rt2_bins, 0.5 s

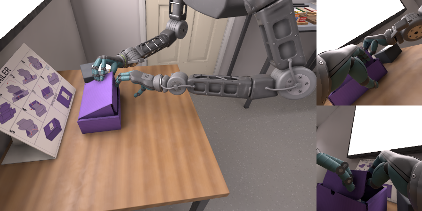R 501 84 845, 56 72 -40, 59 -2 81, 2, tips 12 28 123, 20 43 123, 4 45 123, -12 48 120. L 403 121 799, 55 -37 -75, -62 41 -66, 74, tips 15 -2 124, 21 -91 126, 4 -91 125, -13 -90 122. Base. Camera 501 725 1275, -26 -67 -69, -94 34 2

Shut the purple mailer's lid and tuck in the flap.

0 126 129 124 124 116 129 255 129 128 128 128 129 129 128 128 128 129 127 128 116 138 150 133 137 135 59 128 128 128 128 128 128 128 128 128 128 128 127 128 128 128
